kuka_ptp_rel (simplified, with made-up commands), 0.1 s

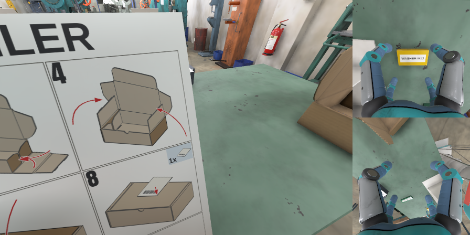R joints 87 67 -56 116 109 -102 -49, 380 -233 327, 0 0 -100, -50 87 0, 101, tips 0 -57 123, 57 0 123, 0 57 123, -57 0 123. L joints 42 90 -67 127 75 -66 -61, 311 401 55, 0 1 -100, 38 93 1, 100, tips 0 57 123, 57 0 123, 0 -57 123, -57 0 123. Torso joints 485. Base. Head 0 40. Camera 161 0 268, 77 0 -64, 0 -100 0

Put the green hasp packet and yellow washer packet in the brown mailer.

R: GRIP(101.1)
L: PTP_REL {A1 -0.62, A2 -0.99, A3 -0.43, A4 -0.85, A5 -1.10, A6 0.49, A7 0.16}
L: GRIP(100.6)
